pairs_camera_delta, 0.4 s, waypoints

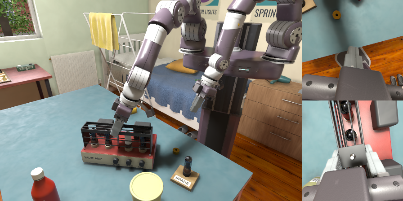R -130 106 699, -40 80 45, 13 -43 89, 51. L 191 39 815, -37 86 34, -31 -46 83, 0. Base. Camera 573, 1 -89 -45

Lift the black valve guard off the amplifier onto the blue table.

R: position x=+2 y=-117 z=-58 rotation rx=+0.1 ry=+0.0 rz=+0.0 grip=-21 | L: position x=+0 y=+0 z=+0 grip=+1 | base forward=+0 left=+0 turn_left=+0.0
